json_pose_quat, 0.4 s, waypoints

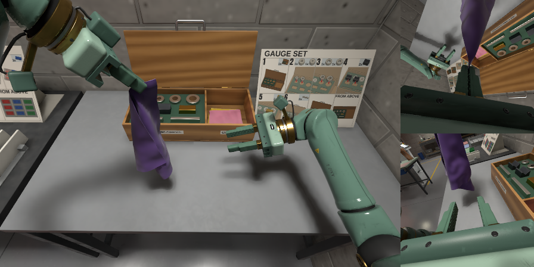R 443 -86 194, 1 95 -31, 100 -1 -2, 40. L 420 115 393, 28 -47 -84, 86 50 1, 2. Base. Head 0 50. Camera 126 0 603, 64 0 -77, 0 -100 0
{"right": {"position": [0.443, -0.086, 0.194], "rotation": [0.418, -0.580, -0.565, -0.412], "gripper": 0.040}, "left": {"position": [0.420, 0.115, 0.393], "rotation": [0.249, 0.479, 0.830, -0.139], "gripper": 0.002}, "base": [0.000, 0.000, 0.000], "head": [-0.002, 0.872]}

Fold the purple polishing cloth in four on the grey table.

{"left": {"position": [0.420, 0.114, 0.393], "rotation": [0.248, 0.481, 0.829, -0.140], "gripper": 0.000}, "base": [0.000, 0.000, 0.001]}
